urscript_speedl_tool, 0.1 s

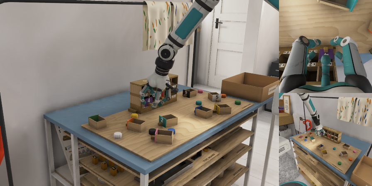R 64 409 1200, -22 95 23, -95 -26 18, 48, tips 0 -34 146, 33 -11 147, 25 33 147, 13 -17 93, -39 -13 146. Base. Camera 487, 0 30 96, 100 -1 0

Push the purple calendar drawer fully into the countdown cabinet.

speedl(in_tool([-0.029, -0.139, 0.012, 0.48, 0.24, 0.44]), a=5)
rq_move(178)
set_thumb([0.000, 0.000, 0.000])
set_index([0.000, 0.000, 0.000])
set_middle([0.000, 0.000, 0.000])
set_ring([0.000, 0.000, 0.000])
set_little([0.000, 0.000, 0.000])
set_base([0.000, 0.000, 0.00])
